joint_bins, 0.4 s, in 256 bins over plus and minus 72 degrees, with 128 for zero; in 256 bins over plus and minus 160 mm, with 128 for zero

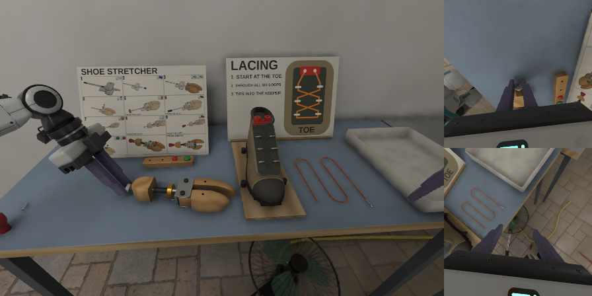R joints 144 78 -120 130 -87 93 104, 387 -352 144, 33 -11 -94, -78 -59 -20, 84. L joints 84 59 -81 81 108 -85 -69, 513 302 30, 0 -40 -92, 100 0 0, 19. Torso joints 241. Base. Head 4 36. Camera 157 6 427, 81 6 -58, 8 -100 0

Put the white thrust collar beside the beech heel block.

128 128 128 128 128 128 128 167 115 131 136 116 150 132 108 2 128 128 128 128 128 128
